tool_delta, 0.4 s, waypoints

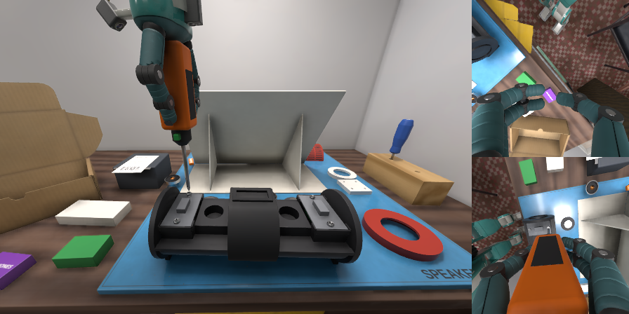R -85 29 247, 2 100 0, 10 0 100, 35, tips 0 -29 145, 12 23 146, -12 24 146. L -286 78 91, 0 100 1, -66 1 -75, 15, tips 0 17 129, 12 -15 131, -12 -15 131. Base. Head -9 23. Camera 1076, 0 39 92, 100 0 0

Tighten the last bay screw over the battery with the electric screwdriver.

R500500510500500500485t500532488i500475490m500472489 L500500500500501501501t500500500i500500500m500500500 B500500500
